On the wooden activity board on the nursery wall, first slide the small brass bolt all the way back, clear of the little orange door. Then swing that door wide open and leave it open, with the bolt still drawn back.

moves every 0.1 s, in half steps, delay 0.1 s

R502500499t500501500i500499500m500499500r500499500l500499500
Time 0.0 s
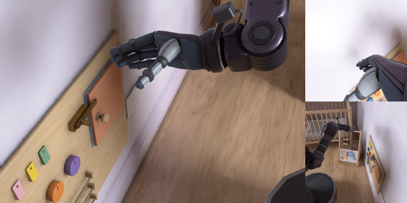C541 R488592374414527456456508590081t513490603i518589604m503590605r489590602l476588586e554552428

R494516510495502496500t500512501i500488501m500488500r500488500l500491504e500500500
R484542529490506490500t500511501i500487501e496502505
R472570549483510482500t500507501i500494501m500489500r500489500l500493504e481514519
R465588562481514476500t500505500i500497500l500496502
R462602573480518475500t500506500i500497500m500499500r500498500
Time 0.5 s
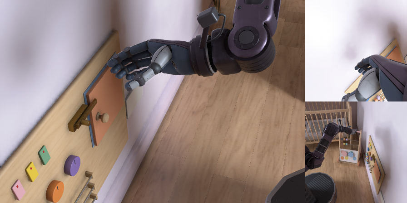C541 R484601380415530458461518590065t513500605i518578606m503577605r490577602l476579590e553552429

R460608578480522475500t500516500i500491500m500498500e440562557
R463608579480522475500t500505500i500499500m500498500e440570562
R463610579480524475500t500497500i500502500m500499500l501500500e444574561
R465610582482526475500e453574557
R466608581485526476500m500501500e461574550
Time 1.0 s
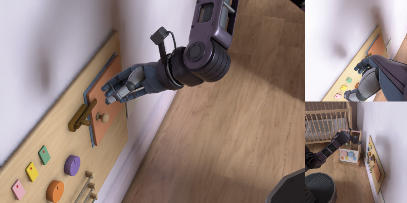C541 R475627399415541466483539590055t513507605i518575606m503575605r490576602l477577591e541566442

R470608584486528478500e466580550
R472606583487528480500t500499500e472576545
R477602580491528482500e476576540
R481590574492526484500e482574539
R487576564495522487500e487568534
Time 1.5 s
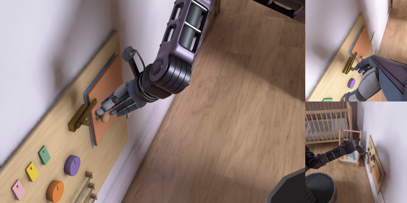C541 R468653419417552480511549586059t512504605i518576606m503576605r490576602l477577591e533584453

R488562554496520488500
R494542535499512494500
R498520517498506496500
R502504504500502500500
hold
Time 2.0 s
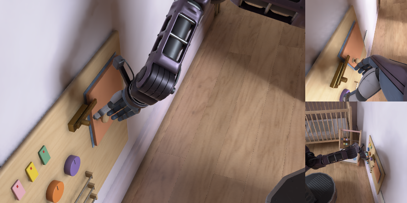C541 R466664429419558488524550583059t512503605i518576606m503576605r490576602l477577591e531595457

hold
R484506504e497518504
R464514508e493532499
R451522510
R452520503
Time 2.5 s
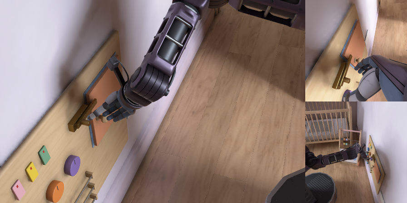C541 R462666430419557489524550583059t512503605i518576606m503576605r490576602l477577591e530597457

R459514483e488530473
R468508465e486532465
R476504451e487520455
R481500447e489512449
R483496443m500495500
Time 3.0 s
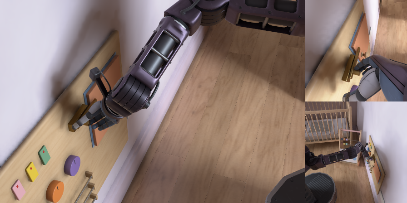C541 R453669425419558489524550583063t512503605i518578605m503581605r490576602l477577591e527604450

R483498443i499496500m500492500
R484498449m500490500
R487498459i499495500m500489500
R492496472i499494500m500488500
Rm500487500
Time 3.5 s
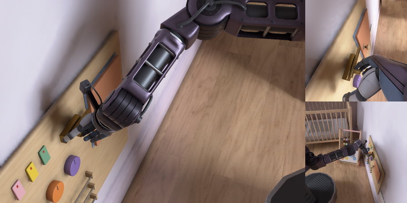C541 R450669415419558490525549583065t512503605i518579605m503582605r490576602l477577591e525606439

Ri498492501m500485500
Ri498491501m500484499
Rm500482499
R508496498t500504500i499495501m500497500r500495500l500493501
R525498514i499497501m500499501
R546502535493498499500m501500500r500495500l499494500
R564508556487500498500t500503500i500499500r500495500l499497500
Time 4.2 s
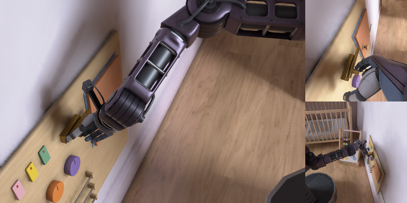C541 R452669416419557489524550583060t513506605i518577605m503581606r490572602l477571592e525606440

R570516571482500496500t500503500i500501500m500501500
R568526581482500496500t500503500
R561534588482500496500t500503500
R549542592481500494500i500498500m500499500r500507500l500506500e551538613
R531546588481500494500t501512499i500492500m500496500r500506500l500507500e555548602
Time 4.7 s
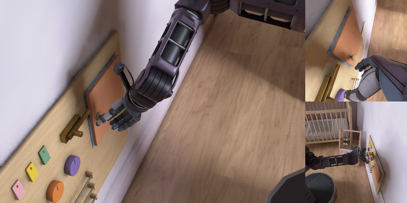C541 R467675433420557481525560576057t513510605i518578606m503582606r490568602l476569592e532605465

R513552588482500496500t500502500i500491500m500490500r500498500l501499500
R492550579487500498500t500499500i500496500m500488500r500495500
R472546562i500496500m500489500l500496500
R463536540t500507499i500496500m500501500r500499500
R463526520t501520496i500490499m500501500
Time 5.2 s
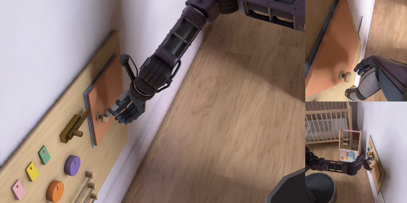C541 R467686451422557475527567569044t513513605i518569606m503569606r490568602l477569592e541613480

R472514508500500500500t500503500i500498500m500497500r500499500l500499500
R487506500t500492501i500501500
Rt499487501i500504500
hold
Rt500497500
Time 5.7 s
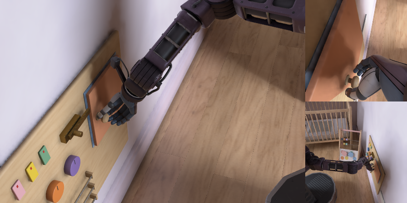C541 R462689453422557475527567569041t513513605i518566605m503567606r490567602l477569592e539615477

hold
Rt500501500
R501498497t500501500
R501496497
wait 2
R502498499
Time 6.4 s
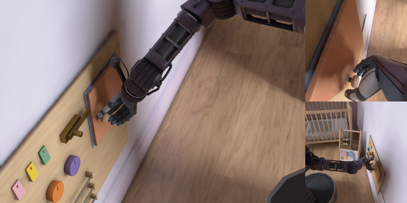C541 R462689453422557475527567569042t512512604i518567605m503567606r490567602l477569592e539615477

hold
Rt500505500i500495500m500494500r500495500l500496500
hold
Rt500505500i500495500m500494500r500495500l500496500
Rt500504500i500495500m500494500r500494500l500496500
Rt500504500i500496500m500494500r500494500l500496500
Rt500504500i500496500m500499499r500494500l500496500
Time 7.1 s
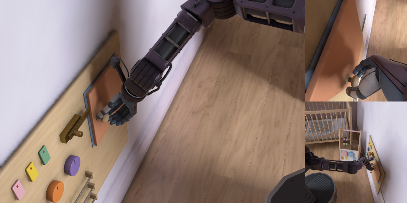C541 R462689453422557475527567569030t513518605i517560605m503560606r490560603l477563592e539615477

Rt500504500i500495500r500494500l500496500
Rt500504500i501500500r500494500l500495500
Rt500501500i500499500m500499500r500498500l500495500
Rt501510497i500494498m500496499
Rt502519494i499488497m500493498
